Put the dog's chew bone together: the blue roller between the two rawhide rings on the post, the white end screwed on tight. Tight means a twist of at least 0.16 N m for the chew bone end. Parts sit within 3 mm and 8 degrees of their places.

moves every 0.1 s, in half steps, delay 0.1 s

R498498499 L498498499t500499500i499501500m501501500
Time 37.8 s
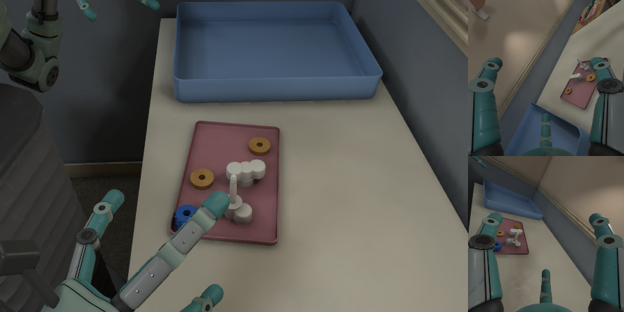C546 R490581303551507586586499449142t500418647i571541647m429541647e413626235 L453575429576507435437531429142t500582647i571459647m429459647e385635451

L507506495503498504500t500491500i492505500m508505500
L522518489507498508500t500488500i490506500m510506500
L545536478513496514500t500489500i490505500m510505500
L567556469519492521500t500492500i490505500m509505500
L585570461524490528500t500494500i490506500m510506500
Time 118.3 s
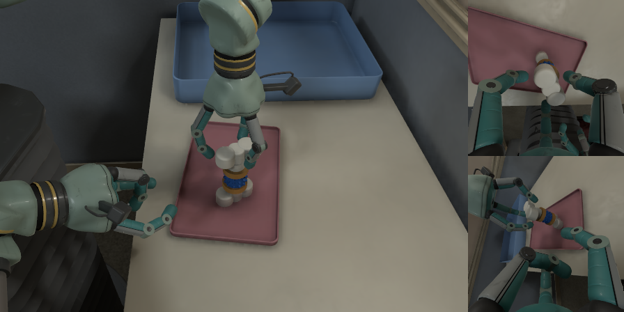C546 R476616346573542554466591475051t500528602i531518647m469518647e449603248 L504618370502600491562492422064t500540646i535480646m465480647e474552439

L490428502500500496500
L480412503498500490500
L460408509496500478500
L440418512492500467500
L427428516490500459500
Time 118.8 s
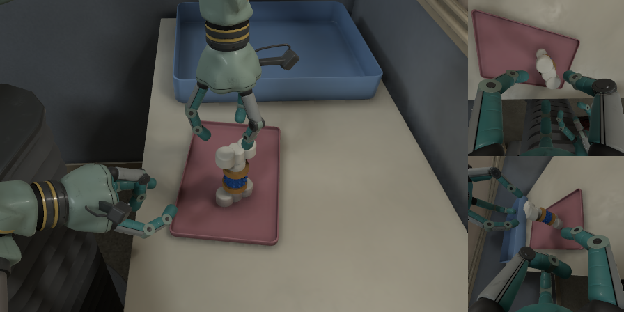C546 R476616346573542554466591475051t500528602i531518647m469518647e449603248 L502605370506599490562488422064t500540646i535480646m465480647e472546442

L422438516489500456500
L429448515490500459500
L443458511492500467500
L463474506495500479500
hold
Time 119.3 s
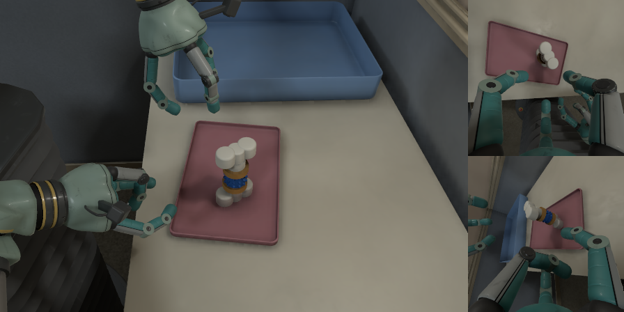C546 R476616347573542554466591474051t500528602i531518647m469518647e449603248 L489593374534593483555466424064t500540646i535480646m465480647e463541453

hold
hold
hold
hold
hold
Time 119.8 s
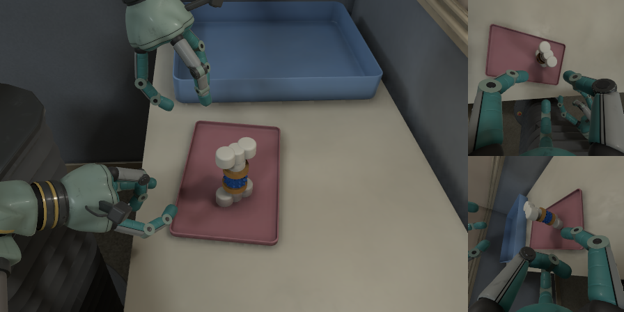C546 R476616346573542554466591474051t500528602i531518647m469518647e449603248 L487592374538591482554463424064t500540646i535480646m465480647e461540454

hold
hold
hold
hold
hold
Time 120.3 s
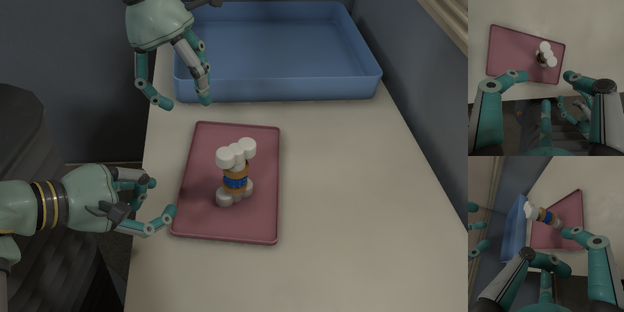C546 R476616347573542554466591474051t500528602i531518647m469518647e449603248 L487592374538591482554463424064t500540646i535480646m465480647e461540454

done
